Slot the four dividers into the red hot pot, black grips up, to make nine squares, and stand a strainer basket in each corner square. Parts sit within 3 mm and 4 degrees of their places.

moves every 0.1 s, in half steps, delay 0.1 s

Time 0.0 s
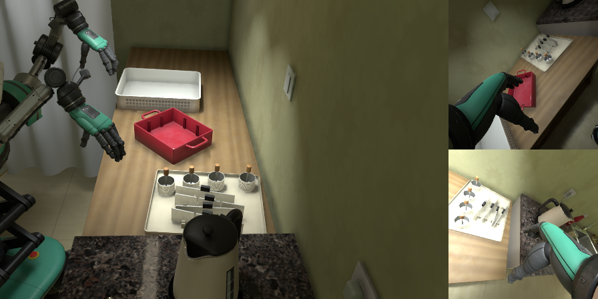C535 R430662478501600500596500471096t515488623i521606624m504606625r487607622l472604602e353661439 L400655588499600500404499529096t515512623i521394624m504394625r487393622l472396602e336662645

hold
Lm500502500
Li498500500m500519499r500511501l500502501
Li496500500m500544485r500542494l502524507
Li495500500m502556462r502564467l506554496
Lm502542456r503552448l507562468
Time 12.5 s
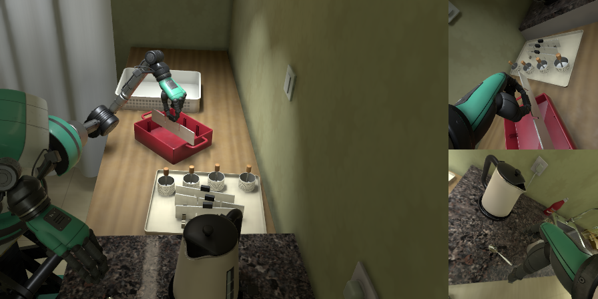C535 R440662382500600500595500470096t515488623i521606624m504606625r487607622l472604602e365668348 L467692582500600498424501565013t515471624i516431625m506455563r490457556l478458551e400708589

L466522585e463488511
L478528560e468498506
L489528534502500501500e471500505
L496520513e480500504
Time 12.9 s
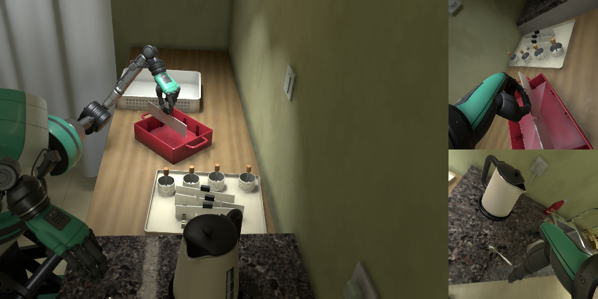C535 R440662382500600500595500470096t515488623i521606624m504606625r487607622l472604602e365668348 L460697599500600499426500567013t515471624i516431625m506455563r490457556l478458551e393706592

L499512504e487500502
L500506500t507460480
hold
hold
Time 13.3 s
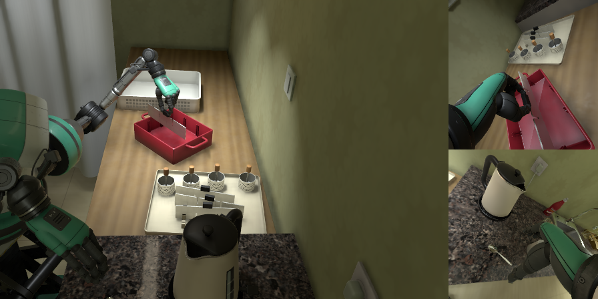C535 R440662382500600500595500470096t515488623i521606624m504606625r487607622l472604602e365668348 L460700601500600500426500567013t515471624i516431625m506455563r490457556l478458551e389706592

hold
hold
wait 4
L499500502
L501504503499502497500
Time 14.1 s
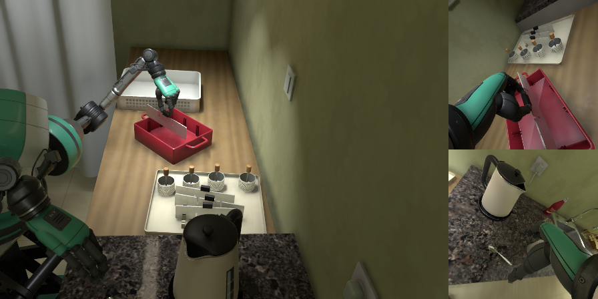C535 R440662382500600500595500470096t515488623i521606624m504606625r487607622l472604602e365668348 L460700601500600500426500567013t516471624i516431625m506455563r490457556l478458551e389706592

L505508504
L505508504499502497500
L504508501
L500510500
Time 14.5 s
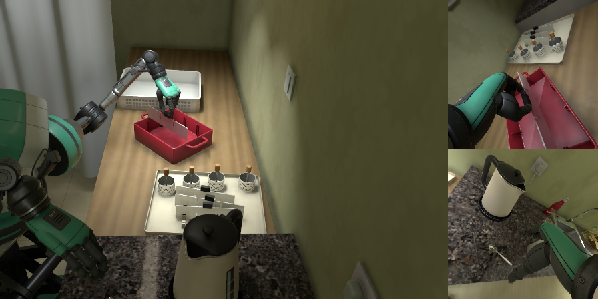C535 R440662382500600500595500470096t515488623i521606624m504606625r487607622l472604602e365668348 L461702601501600499427501568013t517471624i516431625m506455563r490457556l478458551e389707592

L498510499
L498510499
L500508500
L500508500
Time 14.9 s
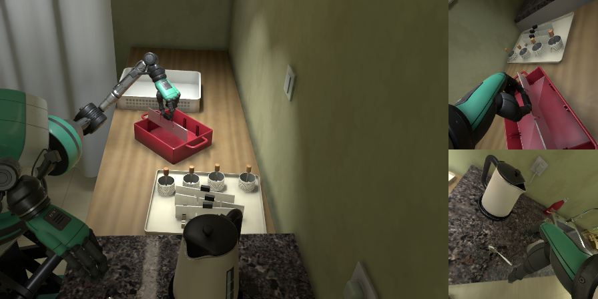C535 R440662382500600500595500470096t515488623i521606624m504606625r487607622l472604602e365668348 L461704601501600499427502568013t517471624i516431625m506455563r490457556l478458551e388708592

L500510500
L500510500
L500510500
L498510499
